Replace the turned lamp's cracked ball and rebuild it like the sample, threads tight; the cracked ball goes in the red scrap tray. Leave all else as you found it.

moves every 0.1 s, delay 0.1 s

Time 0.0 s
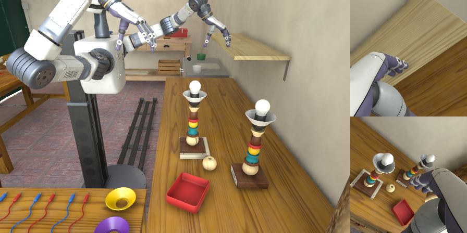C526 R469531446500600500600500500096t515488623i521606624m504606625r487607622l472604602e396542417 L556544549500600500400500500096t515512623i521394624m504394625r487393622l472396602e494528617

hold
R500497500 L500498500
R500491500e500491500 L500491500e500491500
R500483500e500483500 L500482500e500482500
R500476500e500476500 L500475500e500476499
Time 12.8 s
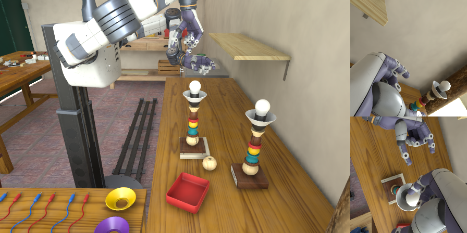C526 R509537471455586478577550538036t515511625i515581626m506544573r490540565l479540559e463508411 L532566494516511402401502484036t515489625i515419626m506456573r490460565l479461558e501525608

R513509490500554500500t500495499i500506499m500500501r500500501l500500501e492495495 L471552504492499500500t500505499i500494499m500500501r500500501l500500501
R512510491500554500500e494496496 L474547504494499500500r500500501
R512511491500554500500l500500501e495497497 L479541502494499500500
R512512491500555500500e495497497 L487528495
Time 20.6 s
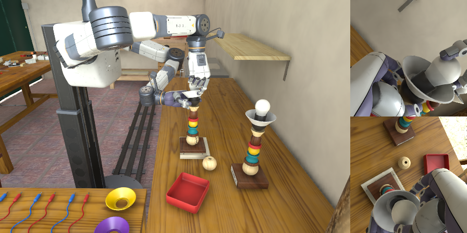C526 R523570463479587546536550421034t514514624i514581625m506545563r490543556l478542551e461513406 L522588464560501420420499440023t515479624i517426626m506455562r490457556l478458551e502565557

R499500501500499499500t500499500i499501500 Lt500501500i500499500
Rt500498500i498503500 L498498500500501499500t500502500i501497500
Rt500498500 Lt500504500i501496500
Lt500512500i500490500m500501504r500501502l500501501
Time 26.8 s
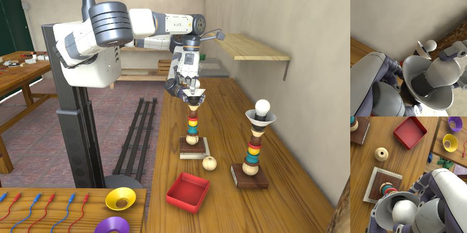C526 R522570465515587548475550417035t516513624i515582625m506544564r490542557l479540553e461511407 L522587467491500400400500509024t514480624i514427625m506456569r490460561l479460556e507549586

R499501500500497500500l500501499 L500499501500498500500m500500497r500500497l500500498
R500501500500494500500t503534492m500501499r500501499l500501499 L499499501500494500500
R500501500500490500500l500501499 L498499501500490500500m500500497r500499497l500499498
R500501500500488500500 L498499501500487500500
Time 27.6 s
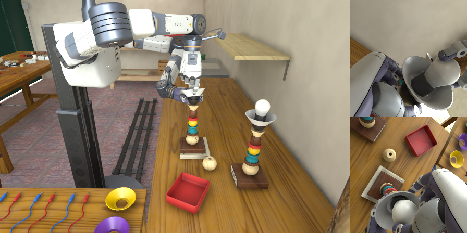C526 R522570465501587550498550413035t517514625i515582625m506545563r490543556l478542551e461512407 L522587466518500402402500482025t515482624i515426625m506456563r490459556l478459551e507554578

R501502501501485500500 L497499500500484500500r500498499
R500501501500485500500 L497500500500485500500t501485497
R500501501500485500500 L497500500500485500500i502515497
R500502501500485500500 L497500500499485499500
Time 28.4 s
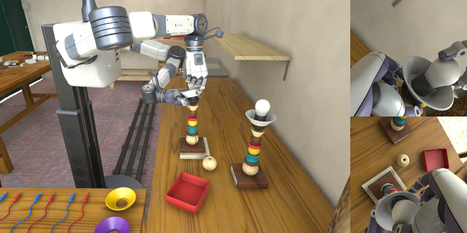C526 R522570465482587546533550420035t517514625i515582625m506545563r490543556l478542551e461513406 L521587466556500417417500444026t515482624i515427625m506455563r490457555l478458551e503565561

R500502501500495501500 L499500501500495500500t501484497i502515497
R499502501500498501500 Lt501485497i502514497
Lt501482496i503518496
Lt501478495i503521495
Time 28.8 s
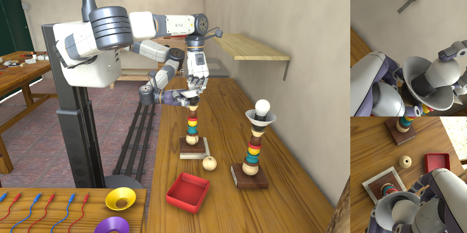C526 R522570465479587545536550421035t517514625i515582625m506545563r490543556l478542551e461514406 L521587466560500420420500440025t515482624i515427625m506455563r490457555l478458551e502566559

Lt501475494i503523493
Rt502533492i502470494m500500499 Li503524493
Rt501524495i501478497m500501497r499501498l500501498 Lt501489498i502511498
Rt501515498i500487499 Lt500501500i500499500
Rt501516498m500500499l500501499 Lt500503500i500497500
R499502500500499500500i501486499m500500501r500500501l500500501 Lt500504500i500495500
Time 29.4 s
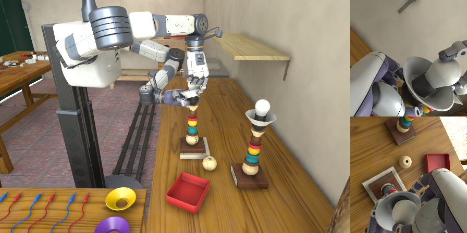C526 R522570465479587545536550421036t517514624i514584625m506546560r489543554l478543549e461514406 L521587466560500420420500440029t515485624i515425625m506455563r490457555l478458551e502566559

R499502501500498500500i501485499m500500502r500500501 L496499505t500508500i500489500m500501504r500501502l500501501
R499502501500496500500l501499501 L491499511t500508500i500491500m500502507r500502506l501502505
R499502502500491501500t500515498 L485500520t500503500m500502507r500502504l500501504
R500501502500485501500 L481502526i500499500m500500506r500501507l500500504
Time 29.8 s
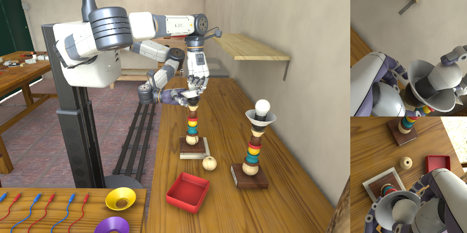C526 R522570464476587544542550424036t518514624i514584625m506546562r490543555l478542550e461514406 L518587471559500420420500441041t515492624i515416625m506457569r490459560l478460554e503566562

R501501503500475500500 L485503524502502501500m500499505l501501504
R501501504500464500500t498514498e503504501 L493502515506505503500r500501504
R502502505500452500500i502484499e504505502 L501502506511509504500r500500502l501501503
R502502505500442500500e506507503 L504503503513511506500
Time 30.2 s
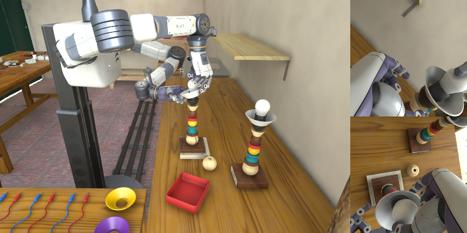C526 R522570465459587528571550451036t517514624i513584625m506546562r490543555l478542551e462516406 L514588477554509416416502446040t515491624i515415625m506456574r490460565l479461558e505563570

R501501506500437500500e507508504 L506503501514512506500l500500501
R499501506500436500500e507509504 L507503499515512506500e507465515
R498501506500436500500e508510504 L508504498515512506500e508456508
R497501506500436499500e508509505 L509504498515511507500e505453506
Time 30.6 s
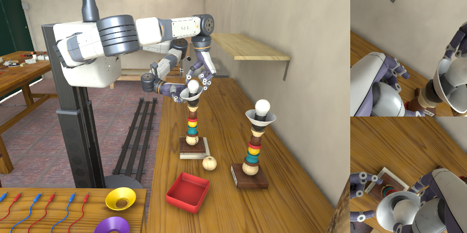C526 R522570465451586486583551524036t515515624i513584625m506546562r490543555l478542551e466519408 L516591477538530412408504462040t515491624i515416625m506456574r490459566l479461559e508549576

R496500505501436499500e507508505 L508504497515511507500e503451503
R495500505501437500500i503483499e506508504 L507504497514512507500e499447497
R495500504500437500500t502514498e506509504 L507504496514511506500e496447491
R495500502500436499500i502484499e505508503 L507504494512510505500e493453485
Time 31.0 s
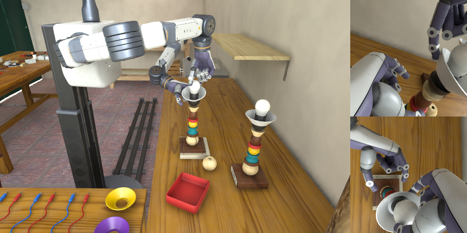C526 R522570466480586454534550580036t515514624i514583626m506546562r490543555l478542551e469522410 L519594476520550416403502478040t515491624i515416625m506456574r490459566l479461559e508529575

R494500500500436500500t502515498e503507502 L506508489509506504500e495474482
R494499499501436500500e502506501 L506514483504503502500e499498481
R496499499501437500500t500516498e501507499 L506516481
R497499498500437500500e500507498 L505514482
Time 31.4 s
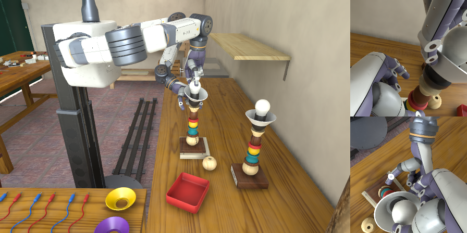C526 R521570465524587456458550576036t518513624i514583626m506546562r490543555l478542551e469525410 L521599469513557419401500484040t515491624i515416625m506456574r490459566l479461559e507525568

R497500497500437500500t497516498i501486499 L502508489
R498500496500437500500e498504497 L500503496
R499500497500441500500e497503496 L500500500
R501500497499445500500
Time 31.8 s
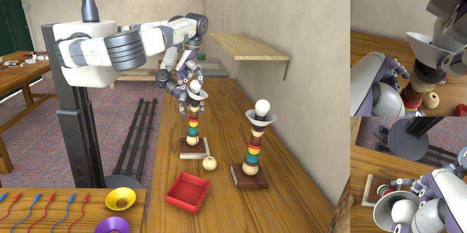C526 R521570465550586491415550517036t519514624i514583626m506546562r490543555l478542551e468527408 L521601466514557419401500484040t515491624i515416625m506456574r490459566l479461559e507527565

R502501497499456500500
R503501497500467500500e498500498
R502501499500481500500t497515498i502484499
hold
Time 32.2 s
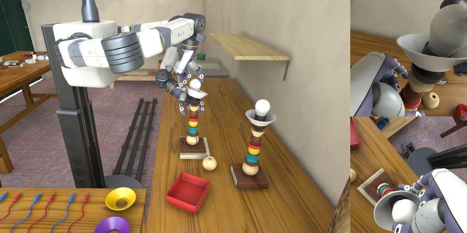C526 R521570465548586515417550475035t518514624i514584626m506546562r490543555l478542551e467528407 L521601466514557419401500483040t515491624i515416625m506456574r490459566l479461559e507527565

hold
Rt497515498
hold
L501500500
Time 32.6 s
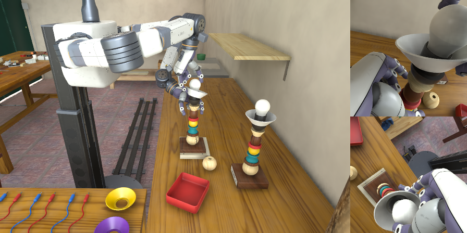C526 R521570465548587516418550473035t517514624i515584626m506546562r490543555l478542551e467528407 L521601467514557419401500483040t515491624i515416625m506456574r490459566l479461559e507527565

L502501500
hold
hold
L500500501
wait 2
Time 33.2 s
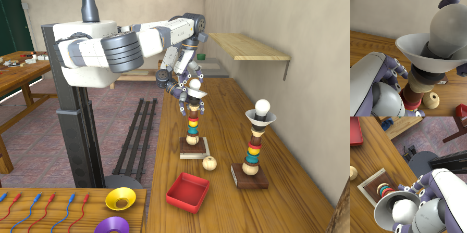C526 R521570465548587516418550474035t517514624i515584626m506546562r490543555l478542551e467528407 L522601467514557419401500483040t515491624i515416625m506456574r490459566l479461559e507527565

R502502501500504500500t497511499i501488499 Lt500495500i500505500
R502502502500510500500t497513498i501486499
R502502503500522500500t498514498i502484499 Lt500499500i500501500
R502501504500534500500t500515498 Lt500495500i500505500
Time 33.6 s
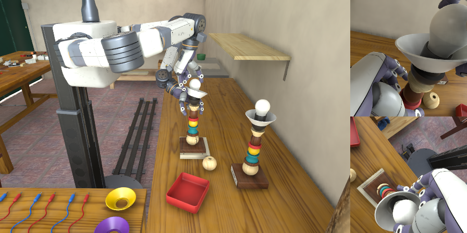C526 R521570465549587509415550485036t514514624i515584626m506546562r490543555l478542551e468528408 L522601467514557419401500483034t515487624i515420625m506456574r490459566l479461559e507527565

R502501505500548500500e504497505 Lt500498500i500501500
R503502505500558500500t502515498i500484498e504493506 Lt500496500i500506500
R504502505500563500500 Lt500501500i500499500
R505501505500564500500
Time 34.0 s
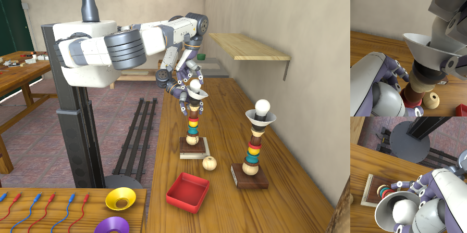C526 R521570465542587472428550548036t516514624i516583626m506546562r490543555l478542551e469526410 L522601467514557419401500483029t515484624i515423626m506456574r490459566l479461559e507527565

R506501504500563500500e501494503
R506500503500564500500
R505500502500563500500i500486499
R505500501501562500500
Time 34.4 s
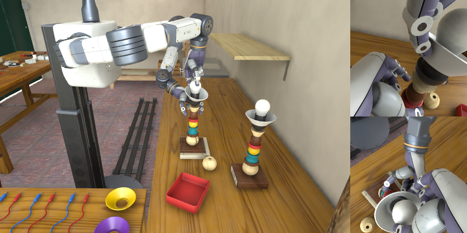C526 R521570465504586450492550586036t516513624i515583625m506546562r490543555l478542551e470524411 L522601467514557419401500483032t515486624i515421626m506456574r490459566l479461559e507527565

R505499500501562499500e495492496
R505499498500563499500t501516498i501485499e494489496
R504499497500563500500e493490495
R503500496500564500500t504514498e492493494
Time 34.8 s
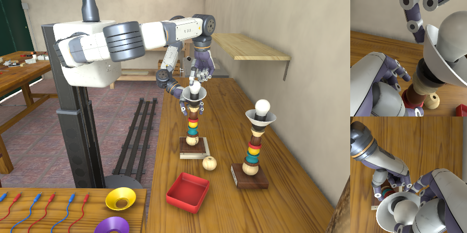C526 R522570466464587465561550561035t514515624i514584626m506546562r490543555l478542551e467521409 L522601467514557419401500483032t515486624i515421626m506456574r490459566l479461559e507527565

R501500495500564500500e492490495
R500500495500563500500
R498500496500563500500
R497500496500563501500t504514498
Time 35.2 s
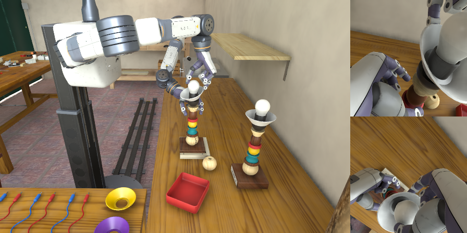C526 R522570465451587506586550490034t515516624i514584626m506546562r490543555l478542551e464518407 L522601467513557419401500483032t515486624i515421626m506456574r490459566l479461559e507527565

R496500496500563501500e493490497
R496501496500564501500e494488499
R494501498500563501500e496491500
R493501499500562502500e497492501
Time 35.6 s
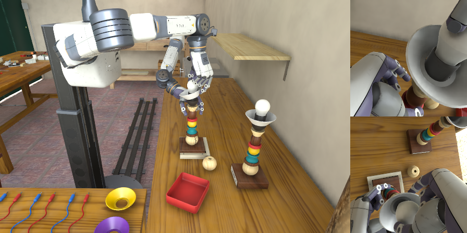C526 R523570464475587543546550427034t516516624i515584626m506546562r490543555l478542551e461514406 L522601466513557419401500483032t515486624i515421626m506456574r490459566l479461559e507527565

R492501501500558502500e499492503
R493502502500552502500e501493504
R494502502500541502500
R496502502500528501500t500513499
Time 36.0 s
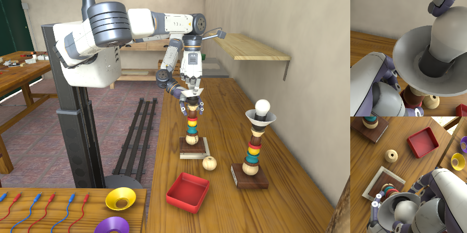C526 R522570464509587549485550415034t519516624i515584626m506546562r490543555l478542551e461511407 L522601467514557419401500483032t515486624i515421626m506456574r490459566l479461559e507527565

R497502503500514501500
Rt499513498
R498502502501500501500t498513498
hold
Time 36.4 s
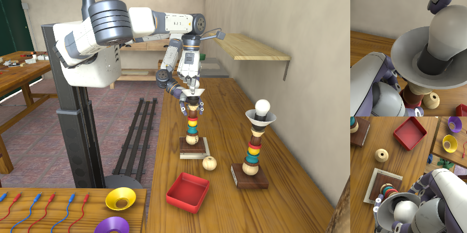C526 R522570464516587547474550417034t519515624i515583626m506546562r490543555l478542551e461510407 L522601467514557419401500483032t515486624i515421626m506456574r490459566l479461559e507527565

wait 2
Rt498510499i501489499
R498501502500498501500t498512498i501486499
R498501502500497501500t498513498i501485499
R499501502501495501500t498514498
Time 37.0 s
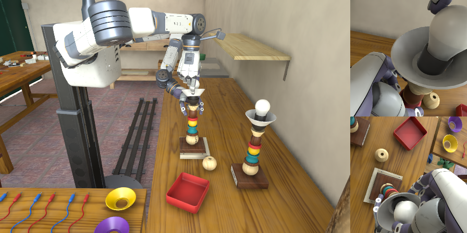C526 R522570464515587547475550417034t518515624i515583625m506546562r490543555l478542551e461511407 L522601467514557419401500483032t515486624i515421626m506456574r490459566l479461559e507527565

R500502502501491500500t497514498
R500502502500485500500
R501501503500475500500
R502501504500464501500e501504499
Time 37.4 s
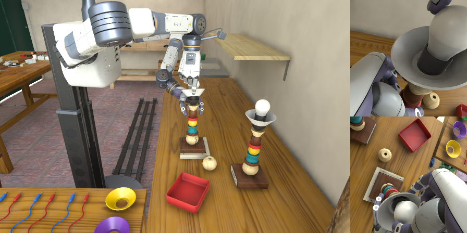C526 R522570464508587549487550414034t518515624i515583625m506546562r490543555l478542551e461512407 L522601467514557419401500483032t515486624i515421626m506456574r490459566l479461559e507527565

R502502505500452501500e502505500
R502502507500442500500t497513498e503507500
R501502508500437500500e504509500
R500502508500436500500e504509500
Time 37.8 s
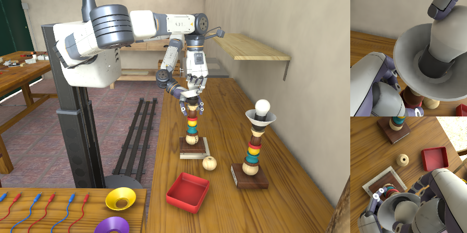C526 R523569466475587543544550425034t517516624i514583625m506546562r490543555l478542551e462514407 L522601467514557419401500483032t515486624i515421626m506456574r490459566l479461559e507527565

R498502507500436501500t499513498e505510501
R497502506500436501500t500513498e505510501
R497501506500436500500t501513498e506510502
R496501506500437500500e507510503
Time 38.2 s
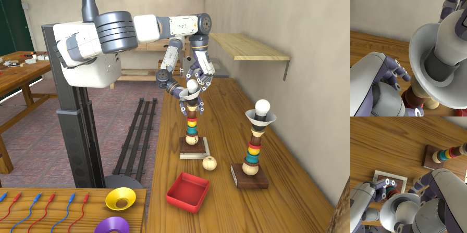C526 R522570466451587508586550486034t515516624i514583626m506546562r490543555l478542551e465517408 L522601467514557419401500483032t515486624i515421626m506456574r490459566l479461559e507527565

R496501506500436500500i502484498e507509504
R495501506500436500500e507510504
R495500505500437500500t502513498e507508505
R495500504500437501500i501486499e506508504
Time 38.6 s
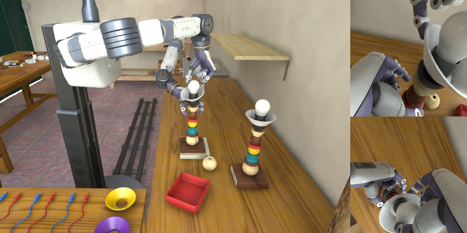C526 R521570467463587467565550557033t514516624i514582625m506546562r490543555l478542551e468521410 L522601467514557419401500483032t515486624i515421626m506456574r490459566l479461559e507527565

R495499503500437501500e506509504
R494499502500438500500t502514498e505509503
R495499501501438500500e503506502
R496500499501438500500t498515498e501504500
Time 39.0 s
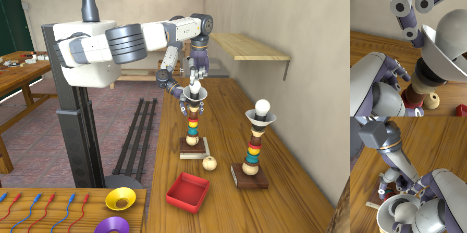C526 R520570467502586450497550586034t518515624i514581625m506546562r490543555l478542551e469524411 L522601467514557419401500483032t515486624i515421626m506456574r490459566l479461559e507527565

R496500498500438500500
R497501498500438500500t496515498i502488499
R498501497500437500500
R499502496500438500500e498504497
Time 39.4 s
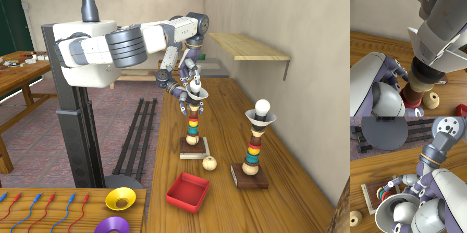C526 R520569467540586469432550554034t519515624i515581625m506546562r490543555l478542551e469527410 L522601467514557419401500483032t515486624i515421626m506456574r490459566l479461559e507527565

R500502495499441501500e497502496
R502502496499447501500t496515498e497503496
R503502498500460500500i501487499e498503497
R502502499500472500500t496515498
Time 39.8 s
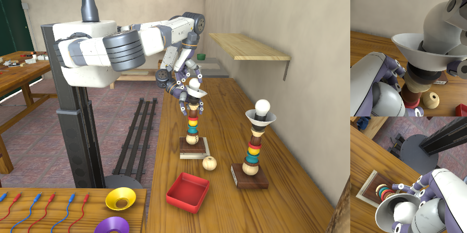C526 R520569466550586506414550490034t518515624i515581625m506546562r490543555l478542551e468527408 L522601467514557419401500483032t515486624i515421626m506456574r490459566l479461559e507527565

R501503500499485500500
R501503500
R501503501500499500500i501488499
hold
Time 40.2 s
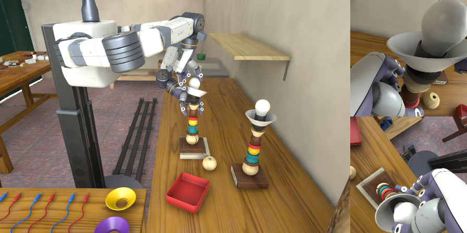C526 R520569466548587515418550474034t518514624i515581625m506546562r490543555l478542551e468528408 L522601467514557419401500483032t515486624i515421626m506456574r490459566l479461559e507527565

hold
R501500500500500500500
hold
hold
R500501501
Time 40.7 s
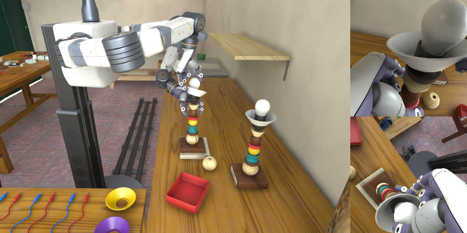C526 R520569466547587516417550474034t517515624i515581625m506546562r490543555l478542551e468528408 L522601467514557419401500483032t515486624i515421626m506456574r490459566l479461559e507527565

R500500500500500500500
hold
hold
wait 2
R499502502500504499500t497511498i501491499
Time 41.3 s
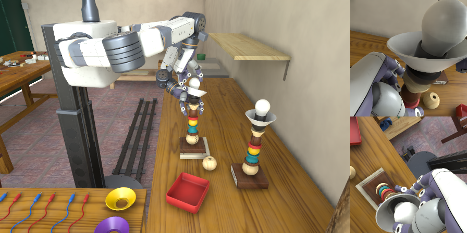C526 R520569466547587516417549474034t517515624i515581625m506546562r490543555l478542551e468528408 L522601467514557419401500483032t515486624i515421626m506456574r490459566l479461559e507527565

R499503503499510499500t497510498
R499503503499521499500t498512498i501490499
R500502504500534500500t499514498
R501502505501548500500t500515498i500490499e503497504
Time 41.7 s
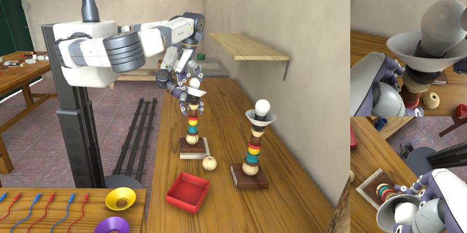C526 R520569466550587505414550491034t515514624i516581625m506546562r490543555l478542551e469528409 L522601467514557419401500483032t515486624i515421626m506456574r490459566l479461559e507527565

R502502506500558500500t501515498i500489499e503494505
R504502506500563500500i500487499e503494505
R505502505500563500500t502515498e502497503
R506502504501564500500e501496502
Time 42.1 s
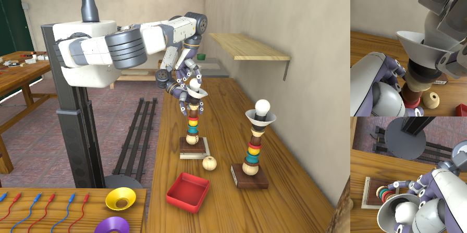C526 R520569467538587468433550555034t515515624i516581625m506546562r490543555l478542551e470525411 L522601467514557419401500483032t515486624i515421626m506456574r490459566l479461559e507527565

R507502503501563500500e499496500
R507501502500564500500t500515498i500488499e498493500
R507500501500564500500e497492499
R507500500500564499500
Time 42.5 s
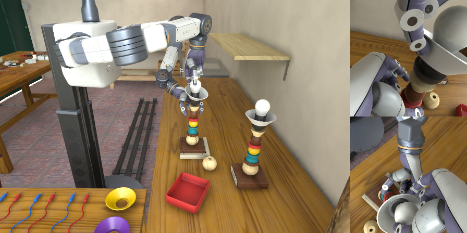C526 R520570467499586450501550586034t517515624i515581625m506546562r490543555l478542551e469523411 L522601467514557419401500483032t515486624i515421626m506456574r490459566l479461559e507527565

R506499499500564499500i501489499
R504499498500563499500t500514498e493493494
R503499497500563500500t502513498e492491494
R502500495500563500500t499496501i499497500m500498509r500497508l501498507
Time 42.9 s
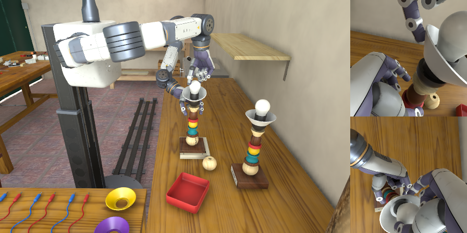C526 R521570467460586469568550553029t516519624i516581625m506546562r490543555l478542551e467520409 L522601467514557419401500483032t515486624i515421626m506456574r490459566l479461559e507527565

R502500494500563500500t499491501e491490494
R500500493500564500500t499491501i499502500m500500507e490489494
R499500494500563500500i499501500m500500505e491490495
R498500495500562500500r500500502l500500502e493492496
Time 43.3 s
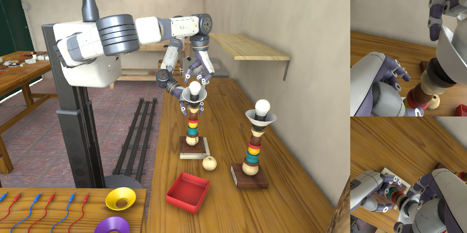C526 R521570467451587512584550480032t515515624i515579625m506544571r490540563l479540557e463516407 L522601467514557419401500483032t515486624i515421626m506456574r490459566l479461559e507527565

R497500495500563500500r500500502e495493498
R496501496500563501500r500500503e495492499
R494501497500562501500l501499501e497491501
R494500498500559501500e498491502
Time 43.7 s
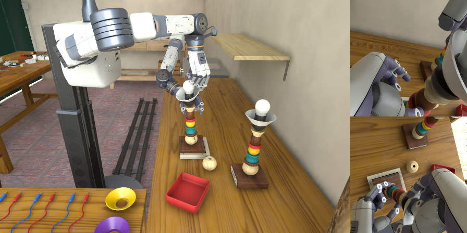C526 R521570466478586545538550423032t515514624i515579625m506544574r490540566l478540559e461513406 L522601467513557419401500484034t514488624i515421626m506456574r490459566l479461559e507527565

R494501499500553501500e500493503 Lt502496500
R496501500500542501500r501500500 Lt504493501
R497500501500528501500 Lt506490501
R498501503500515500500i498499500 Lt506488501
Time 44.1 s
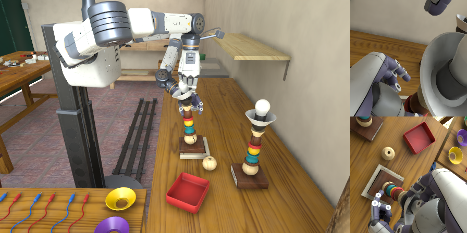C526 R521569465511587549482550415032t515514624i516580626m506544574r490540566l479539560e461511407 L521601467513557419401500484040t511494624i515421626m506456574r490459566l479461559e507527565

Lt506486500
Lt505486499
R499500503501500501500r499500500 Lt504488499
R499500502i499497499
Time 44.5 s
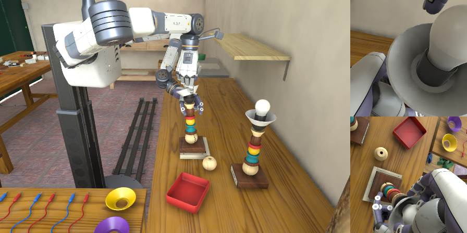C526 R521570466515587547475550417033t516514624i514581626m506544574r491540566l479539560e461511407 L522601467513557419401500484029t517483624i515421626m506456574r490459566l479461559e507527565

Rt499501500
Lt500496500
Rt499504500i501496500 Lt500497500
Rt499509500i501492500m500500498r500500498l500501498 Lt499498500
